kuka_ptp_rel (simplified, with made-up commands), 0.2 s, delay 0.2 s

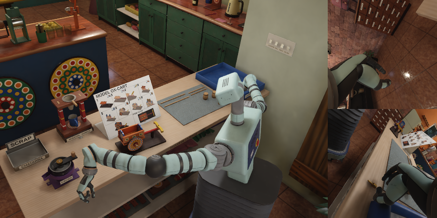R joints -8 58 56 62 138 -139 -45, 221 -674 828, 3 -2 -100, 62 79 0, 11, tips 14 22 90, 15 56 92, 5 37 63. L joints 101 81 -100 56 113 -115 105, 500 627 996, -40 0 -92, -15 -99 7, 9, tips 12 -24 104, 13 -55 105, 6 -37 62. Torso joints 193. Base. Camera -123 1178 2088, 36 -71 -60, -88 -48 4

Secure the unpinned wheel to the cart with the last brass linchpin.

R: PTP_REL {A1 0.80, A2 -1.32, A3 0.32, A4 -0.19, A5 -2.02, A6 0.57, A7 -1.61}
R: GRIP(11.8)
L: GRIP(9.2)
